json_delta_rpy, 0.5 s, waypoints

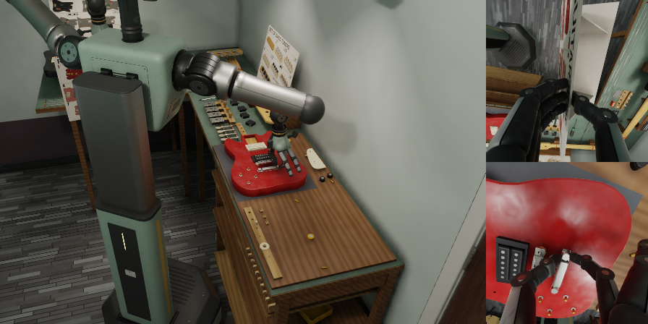R 351 -434 79, -3 -6 -100, -55 -84 7, 12, tips 0 -18 145, 23 102 129, 0 12 147, -23 103 129. L 434 413 402, 5 5 -100, 72 69 8, 0, tips 0 9 144, 23 -6 146, 0 -6 146, -23 -6 146. Base. Camera -1059 -747 1122, 77 26 -59, 33 -94 2

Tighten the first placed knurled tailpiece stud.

{"right": {"position": {"x": -0.2, "y": 0.1, "z": -0.3}, "grip": 0.00, "thumb": {"thumb_x": 0.0, "thumb_y": 24.8, "thumb_z": -11.5}, "index": {"index_x": 0.0, "index_y": -9.5, "index_z": 8.2}, "middle": {"middle_x": 0.0, "middle_y": -32.1, "middle_z": -20.1}, "ring": {"ring_x": 0.0, "ring_y": -9.5, "ring_z": 8.2}}, "left": {"position": {"x": -0.1, "y": -0.1, "z": 0.9}, "rotation": {"roll": 0.0, "pitch": -0.1, "yaw": 0.0}, "thumb": {"thumb_x": 0.0, "thumb_y": -21.9, "thumb_z": -12.9}, "index": {"index_x": 0.0, "index_y": 14.5, "index_z": -7.5}, "middle": {"middle_x": 0.0, "middle_y": 14.9, "middle_z": -7.9}, "ring": {"ring_x": 0.0, "ring_y": 14.0, "ring_z": -7.0}}, "base": {"forward": -0.1, "left": 0.0, "turn_left": 0.0}}
